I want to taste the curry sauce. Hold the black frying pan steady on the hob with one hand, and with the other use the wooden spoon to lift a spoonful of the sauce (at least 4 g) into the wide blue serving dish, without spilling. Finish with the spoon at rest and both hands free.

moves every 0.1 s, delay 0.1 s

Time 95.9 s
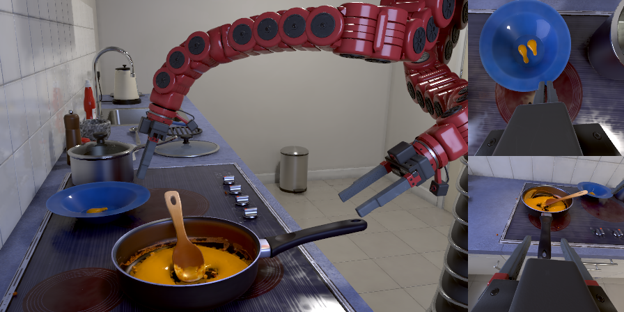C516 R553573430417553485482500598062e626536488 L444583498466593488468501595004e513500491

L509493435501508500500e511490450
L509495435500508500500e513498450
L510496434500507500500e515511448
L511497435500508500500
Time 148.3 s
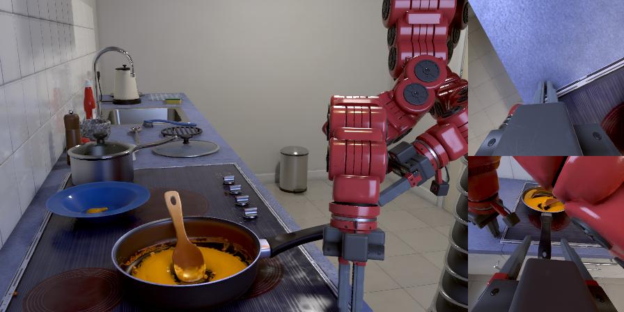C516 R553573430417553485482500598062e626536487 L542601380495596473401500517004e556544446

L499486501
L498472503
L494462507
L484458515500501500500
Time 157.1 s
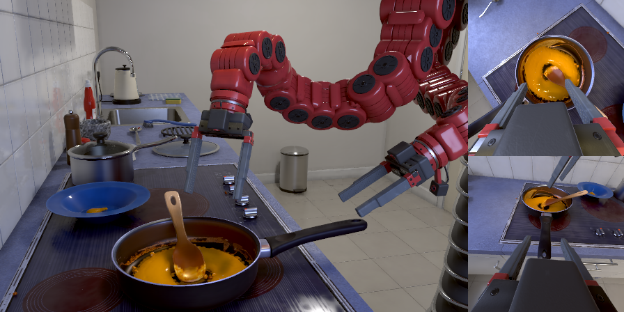C516 R553573430417553485483500598062e626536487 L492567424483588456406500535080e528527492

hold
hold
hold
hold
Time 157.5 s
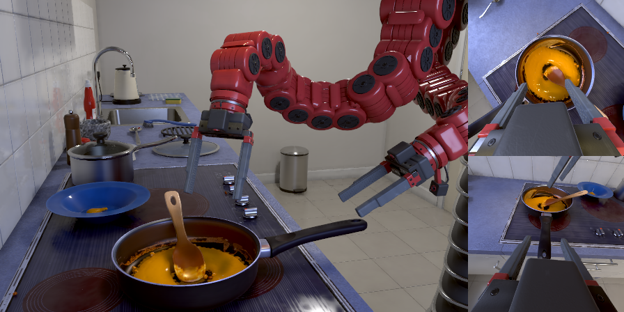C516 R553573430417553485483500598062e626536488 L492567424483588456407500535080e528528492

hold
hold
hold
hold
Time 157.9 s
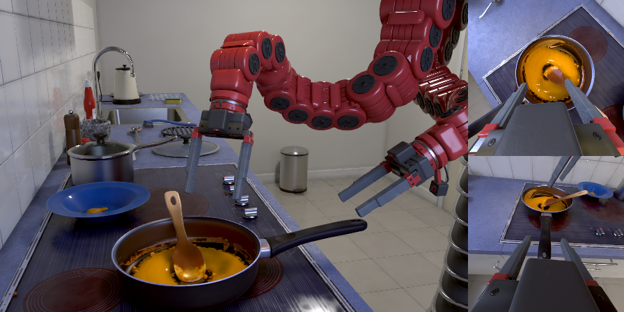C516 R553573430417553485483500598062e626536488 L492567424483588456406500535080e528528492

hold
hold
hold
hold
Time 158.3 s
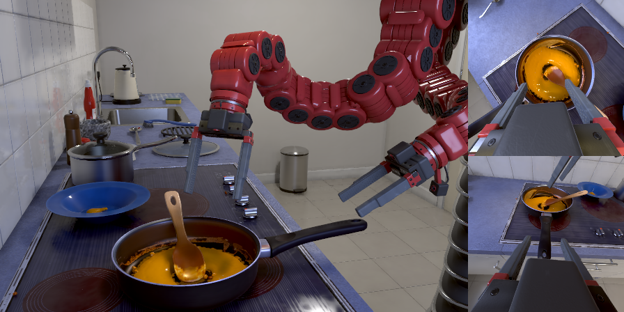C516 R553573430417553485482500598062e626536488 L492567424483588456406500535080e528528492

hold
hold
hold
hold
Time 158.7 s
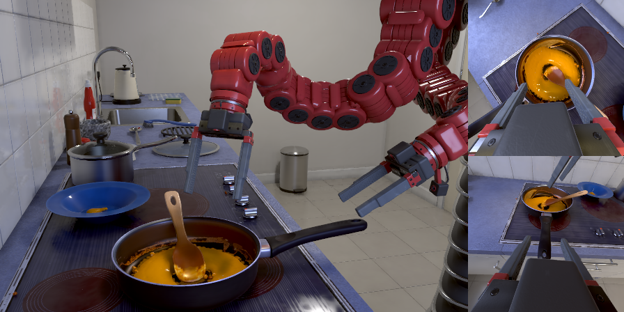C516 R553573430417553485482500598062e626536488 L492567424483588456406500535080e528528492

hold
hold
hold
hold
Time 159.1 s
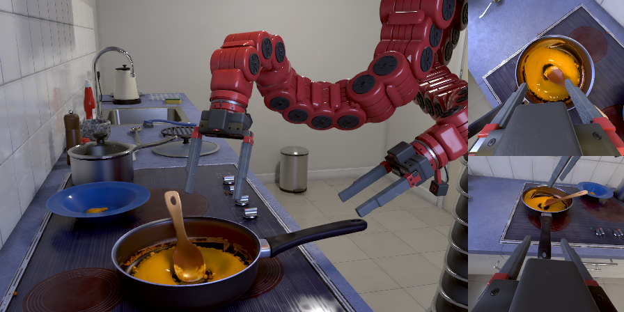C516 R553573430417553485482500598062e626536488 L492567424483588456406500535080e528528492

hold
hold
hold
hold
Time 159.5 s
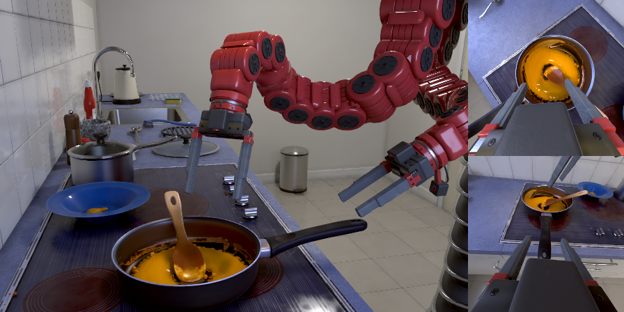C516 R553573430417553485482500598062e626536488 L492567424483588456406500535080e528528492

hold
hold
hold
hold
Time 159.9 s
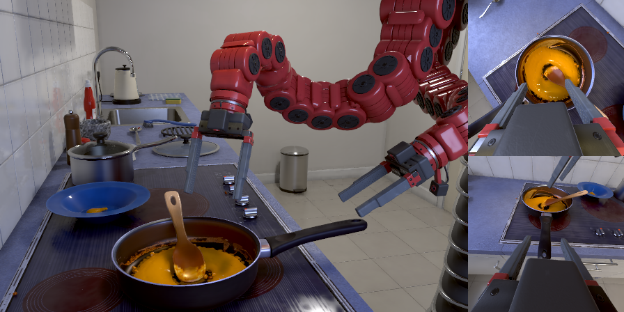C516 R553573430417553485482500598062e626536488 L492567424483588456406500535080e528528492

hold
hold
hold
hold
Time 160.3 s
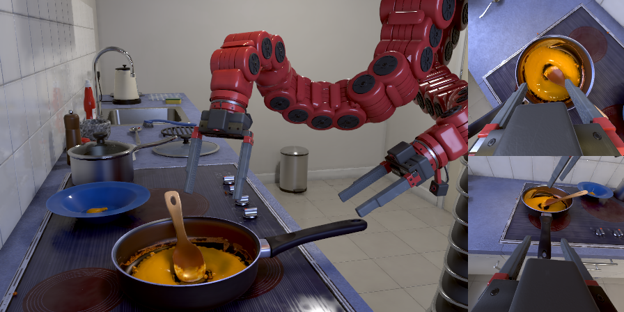C516 R553573430417553485482500598062e626536488 L492567424483588456406500535080e528528492

done
